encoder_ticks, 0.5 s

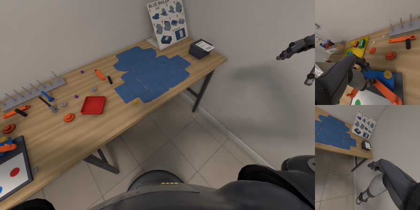R joints 45 122 -39 119 110 -52 8, 378 -481 1128, 0 0 -100, 100 0 0, 96, tips 15 -12 123, 21 106 124, 4 106 125, -13 107 122, -28 104 102. L joints 10 110 -50 104 -127 45 -77, 354 658 902, 0 0 -100, -36 -93 0, 25, tips 14 -27 124, 24 -67 125, 7 -67 126, -10 -40 66, -21 -39 60. Torso joints 696. Base. Camera 119 -12 1395, 56 -7 -83, -14 -99 0
2559,3438,1606,3398,3295,1460,2142,96,15,-12,123,21,106,124,4,106,125,-13,107,122,-28,104,102,2163,3297,1484,3229,602,2564,1169,25,14,-27,124,24,-67,125,7,-67,126,-10,-40,66,-21,-39,60,696,0,0,2048

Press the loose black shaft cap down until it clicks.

2550,3435,1621,3401,3290,1456,2154,96,15,-12,123,21,106,124,4,106,125,-13,107,122,-28,104,102,2155,3271,1483,3211,583,2563,1174,27,16,-25,125,24,-67,125,7,-67,126,-10,-40,65,-21,-39,60,695,0,0,2048
